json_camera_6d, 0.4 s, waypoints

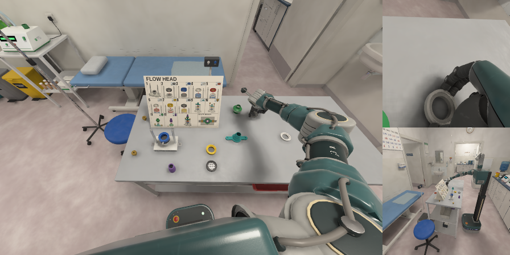R 415 -95 846, 0 57 82, 84 -45 31, 50, tips 16 14 125, 24 78 125, 6 78 126, -10 40 60, -21 40 54. Base. Head -10 55. Camera 1509, 0 -57 -82
{"arm": {"position": [0.415, -0.095, 0.846], "rotation": [-0.547, -0.690, 0.473, 0.837, -0.450, 0.312], "gripper": 0.050, "thumb": [0.016, 0.014, 0.125], "index": [0.024, 0.078, 0.125], "middle": [0.006, 0.078, 0.126], "ring": [-0.010, 0.040, 0.060], "little": [-0.021, 0.040, 0.054]}, "base": [0.000, 0.000, 0.000], "head": [-0.172, 0.961]}

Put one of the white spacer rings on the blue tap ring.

{"arm": {"position": [0.391, -0.117, 0.796], "rotation": [-0.600, -0.660, 0.452, 0.800, -0.492, 0.343], "gripper": 0.035, "thumb": [0.016, 0.025, 0.123], "index": [0.023, 0.076, 0.125], "middle": [0.006, 0.069, 0.124], "ring": [-0.010, 0.041, 0.057], "little": [-0.021, 0.041, 0.051]}, "base": [0.000, 0.000, 0.000], "head": [-0.175, 0.962]}
